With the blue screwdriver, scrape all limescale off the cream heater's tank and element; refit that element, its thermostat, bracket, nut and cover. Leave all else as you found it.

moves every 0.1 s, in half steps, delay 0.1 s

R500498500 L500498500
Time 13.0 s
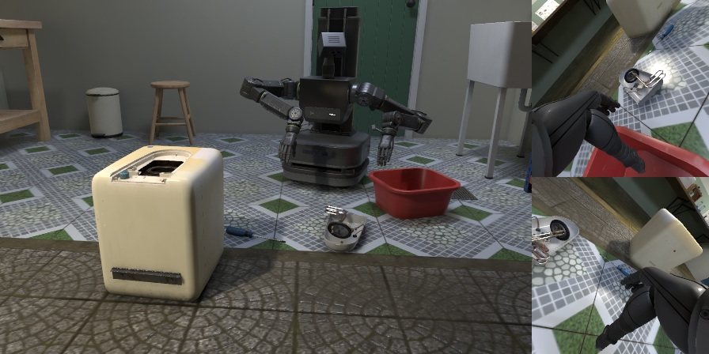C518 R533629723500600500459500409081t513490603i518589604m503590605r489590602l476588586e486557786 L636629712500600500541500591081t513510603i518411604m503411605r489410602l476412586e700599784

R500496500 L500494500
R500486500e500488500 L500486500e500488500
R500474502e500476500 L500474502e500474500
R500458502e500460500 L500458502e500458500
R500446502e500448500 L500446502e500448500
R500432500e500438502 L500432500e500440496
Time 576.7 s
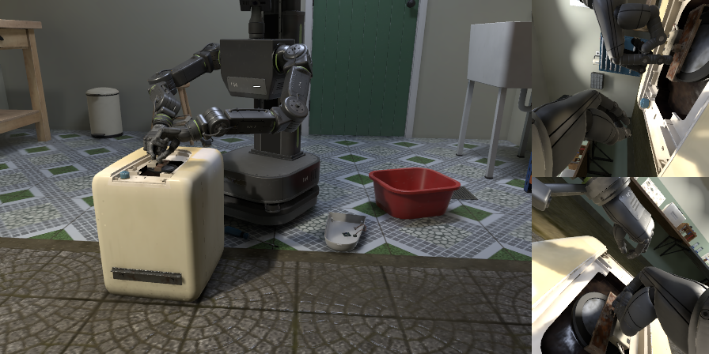C518 R422589572497598479486479403000t518537568i515540604m505537562r491533556l482533550e403542675 L426578544456567440589541480003t512468605i520453605m505453605r492466555l482467550e526558608

R515500512e496498504
R502500516
R490498515
R482498512
R479498506
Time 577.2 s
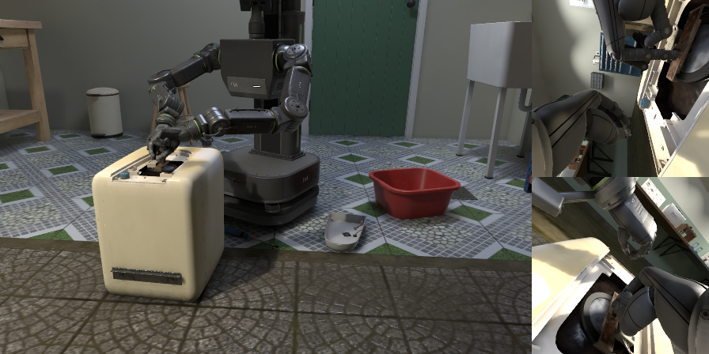C518 R423590574497598479486479403000t518537568i515540604m505537562r491533556l482533550e402542676 L426578544456567440589541480003t512468605i520453605m505453605r492466555l482467550e526558608

R480498502
R483500494
R493498489
R506498487
R519498488
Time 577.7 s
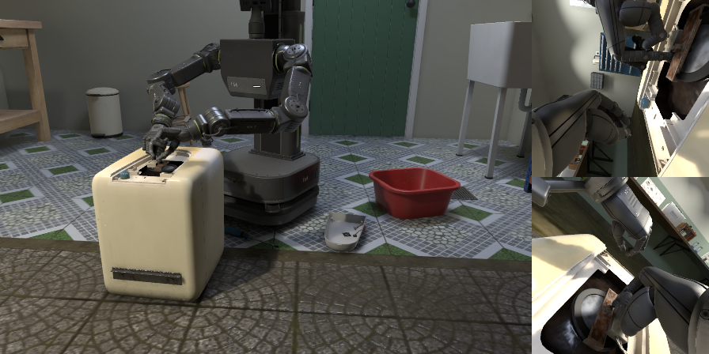C518 R420590573497598479486479403000t518537568i515540604m505537562r491533556l482533550e402542676 L426578544456567440589541480003t512468605i520453605m505453605r492466555l482467550e526558608

R525498493
R519498496
hold
hold
hold
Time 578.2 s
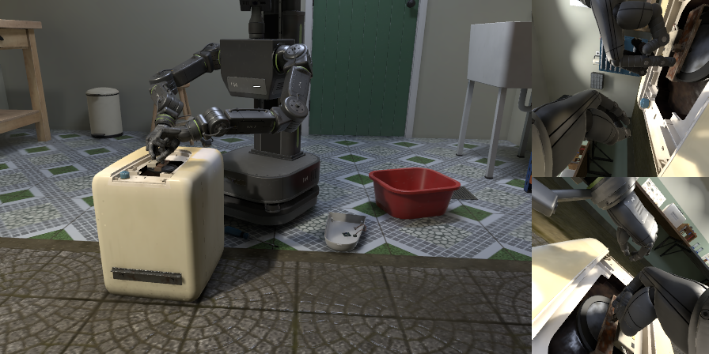C518 R423590571497598479486479403000t518537568i515540604m505537562r491533556l482533550e404542674 L426578544456567440589541480003t512468605i520453605m505453605r492466555l482467550e526558608

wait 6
R503498508
R507500513
R502500516
R494500517
R484498514
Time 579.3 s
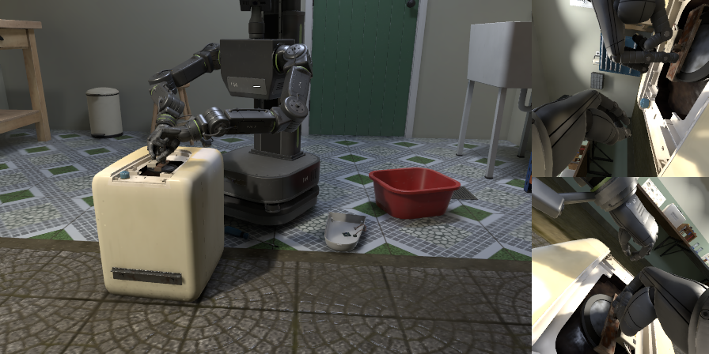C518 R424590573497598479486479403000t518537568i515540604m505537562r491533556l482533550e403542675 L426578544456567440589541480003t512468605i520453605m505453605r492466555l482467550e526558608

R479498510
R480498502
R480498496
R489498491i500499500
R500498486
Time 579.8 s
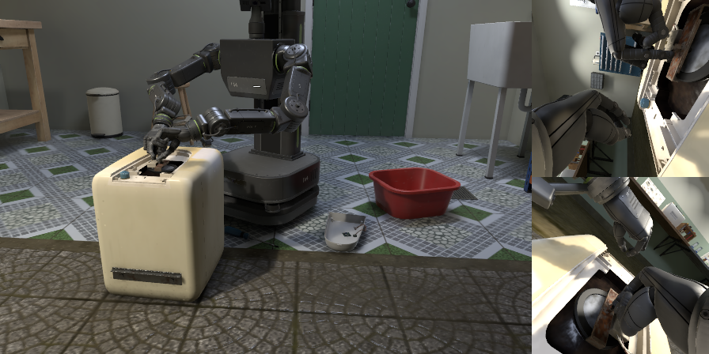C518 R420590574497598479486479403000t518537568i514540605m505537562r491533556l482533550e401542677 L426578544456567440589541480003t512468605i520453605m505453605r492466555l482467550e526558608

R514498487
R525498491
R526498501
R521498510
R508498515
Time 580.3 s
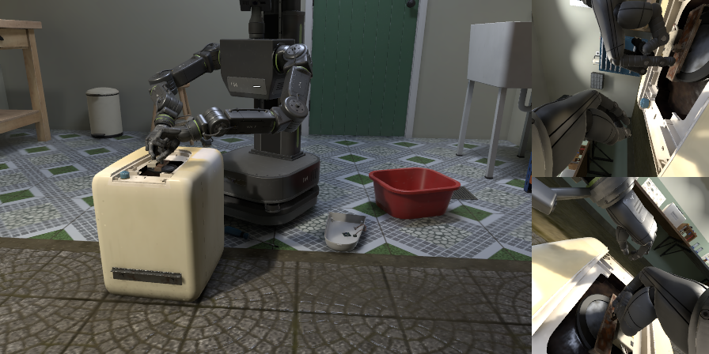C518 R423590572497598479486479403000t518537568i514540605m505537562r491533556l482533550e404542675 L426578544456567440589541480003t512468605i520453605m505453605r492466555l482467550e526558608

R494498515
R484500512e487494509
R479500510
R479498504
R480498498
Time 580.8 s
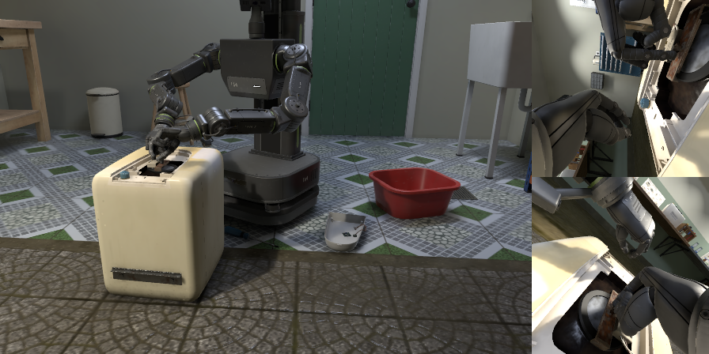C518 R422590574497598479486479403000t518537568i514541605m505537562r491533556l482533550e402542676 L426578544456567440589541480003t512468605i520453605m505453605r492466555l482467550e526558608

R489498491
R500498486
R516498486
R525498491
R526498501
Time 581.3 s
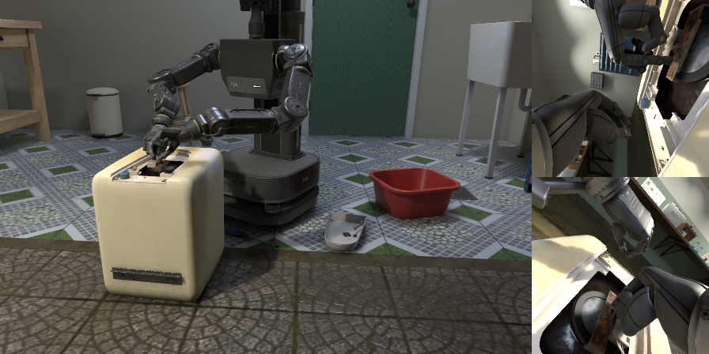C518 R421590572497598479486479403000t518537568i514541605m505537562r491533556l482533550e403541675 L426578544456567440589541480003t512468605i520453605m505453605r492466555l482467550e526558608

R519498510
R508498515
R494500515
R486500513
R481500510
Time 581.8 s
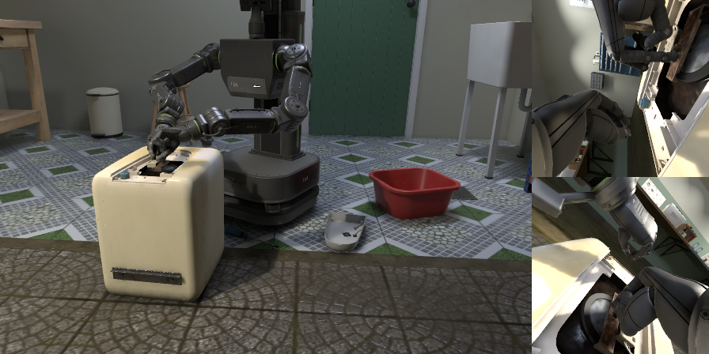C518 R423590573497598479486479403000t518537568i514541605m505537562r491533556l482533550e403542675 L426578544456567440589541480003t512468605i520453605m505453605r492466555l482467550e526558608

R479498504
R480498498
R489498491
R500498486
R514498485
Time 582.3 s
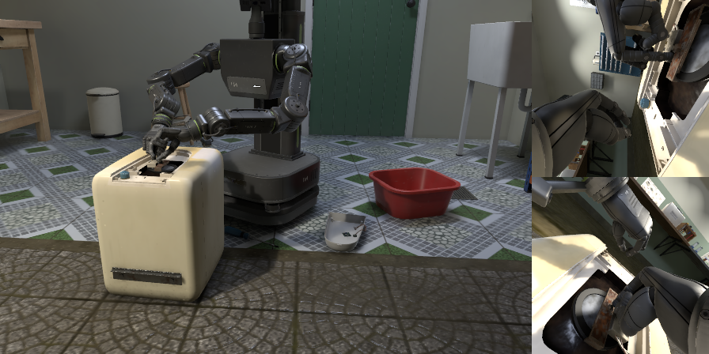C518 R420590573497598479486479403000t518537568i514541605m505537562r491533556l482533550e402542676 L426578544456567440589541480003t512468605i520453605m505453605r492466555l482467550e526558608

R525498491
R526498501
R521498510
R508498515
R494498515
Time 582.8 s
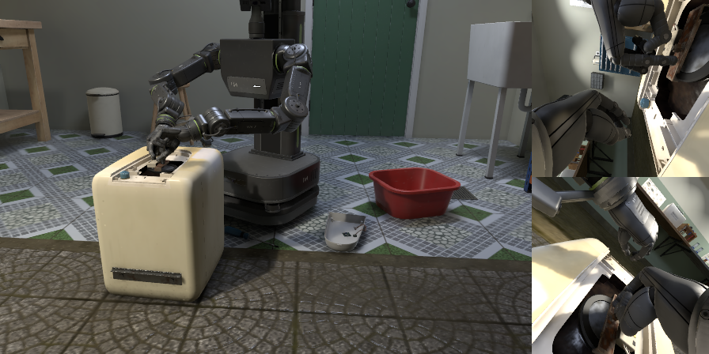C518 R424590572497598479486479403000t518537568i514541605m505537562r491533556l482533550e404542675 L426578544456567440589541480003t512468605i520453605m505453605r492466555l482467550e526558608

R484498512
R479498510
R479498504
R480498498
hold
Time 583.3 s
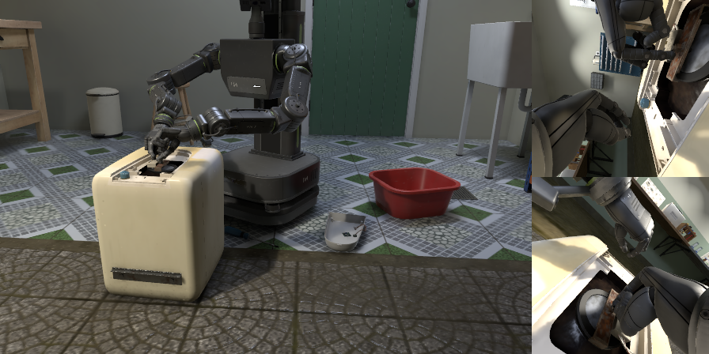C518 R421590574497598479486479403000t518537568i514542605m505537562r491533556l482533550e402542677 L426578544456567440589541480003t512468605i520453605m505453605r492466555l482467550e526558608

hold
hold
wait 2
R503500494
R507500489
R518498488e516494484
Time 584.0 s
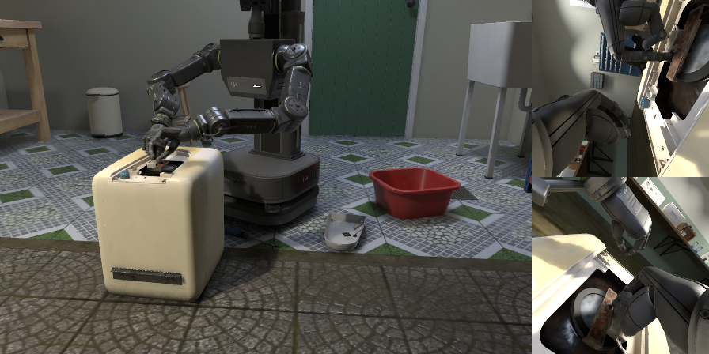C518 R420590573497598479486479403000t518537568i514541605m505537562r491533556l482533550e402542676 L426578544456567440589541480003t512468605i520453605m505453605r492466555l482467550e526558608

R527498493
R526498501
R521498510
R506498515
R494498517
